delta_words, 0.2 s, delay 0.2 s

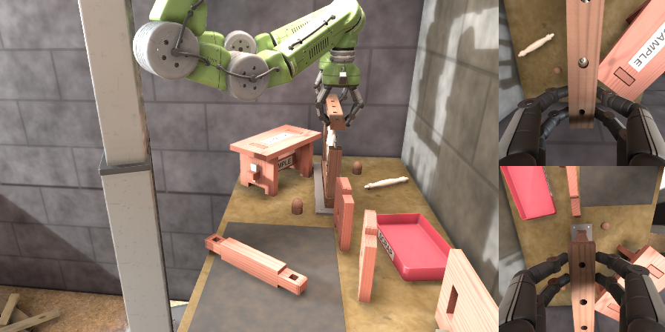R 227 277 965, 0 100 1, -99 0 14, 36, tips 19 -25 146, 18 26 146, -18 27 146, -18 -25 146. L 261 278 1213, 0 100 1, -99 0 14, 31, tips 18 23 145, 18 -23 146, -18 -23 146, -18 23 146. Base. Camera 534, -1 39 92, 100 2 0

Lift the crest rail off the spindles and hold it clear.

R left 1 up 20 away 2 tipaway 1 tipright 3 open 5t500497500i500502500m500502500r500497500 L up 1 tipaway 0 close 14t500461477i500552463m500552462r500447462 B500500500
